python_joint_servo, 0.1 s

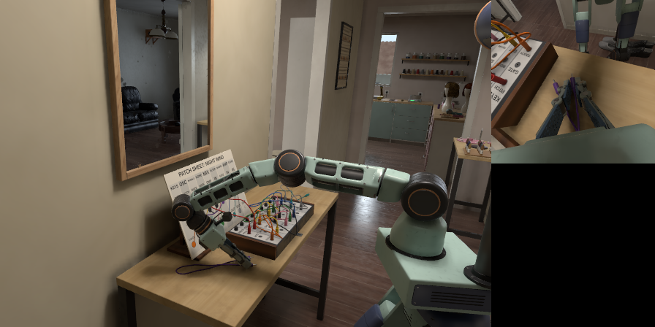R joints 22 83 42 46 -50 109 -3, 502 -129 823, -69 -17 -71, -24 97 0, 11. Torso joints 361. Base. Camera 430 883 1450, 8 -96 -28, -100 -9 3
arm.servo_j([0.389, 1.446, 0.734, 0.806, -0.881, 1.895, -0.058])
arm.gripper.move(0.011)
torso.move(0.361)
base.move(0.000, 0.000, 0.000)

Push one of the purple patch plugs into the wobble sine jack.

arm.servo_j([0.396, 1.428, 0.736, 0.825, -0.874, 1.896, -0.053])
arm.gripper.move(0.000)
